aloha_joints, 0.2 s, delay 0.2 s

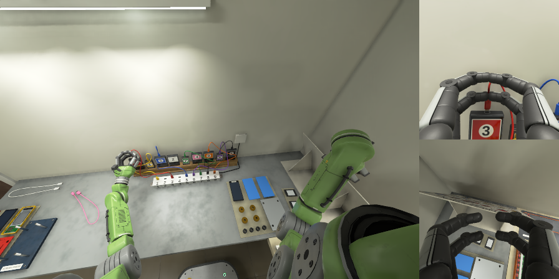R joints 46 2 43 105 100 148 -135, 355 -593 331, 16 -62 -77, -97 -26 0, 20, tips 18 -18 131, 18 18 131, -18 18 131, -18 -18 131. L joints 25 1 25 54 137 -44 -20, 692 351 206, 97 -8 22, -10 -99 5, 0, tips 18 4 131, 18 -4 131, -18 -8 130, -18 6 130. Torso joints 803. Base. Camera 112 -14 805, 71 -11 -69, -15 -99 0
[0.445, 0.024, 0.445, 0.936, 2.390, -0.760, -0.358, 0.00, 0.018, 0.004, 0.131, 0.018, -0.004, 0.131, -0.018, -0.008, 0.130, -0.018, 0.006, 0.130, 0.796, 0.036, 0.746, 1.837, 1.745, 2.577, -2.352, 0.16, 0.018, -0.018, 0.131, 0.018, 0.018, 0.131, -0.018, 0.018, 0.131, -0.018, -0.018, 0.131, 0.803, 0.000, 0.000, 0.000]

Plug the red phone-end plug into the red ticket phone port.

[0.446, 0.002, 0.468, 0.952, 2.357, -0.742, -0.328, 0.00, 0.018, -0.020, 0.108, 0.018, 0.032, 0.094, -0.018, 0.025, 0.097, -0.018, -0.027, 0.097, 0.797, 0.035, 0.748, 1.837, 1.744, 2.579, -2.354, 0.16, 0.018, -0.018, 0.131, 0.018, 0.018, 0.131, -0.018, 0.018, 0.131, -0.018, -0.018, 0.131, 0.803, 0.000, 0.000, 0.000]
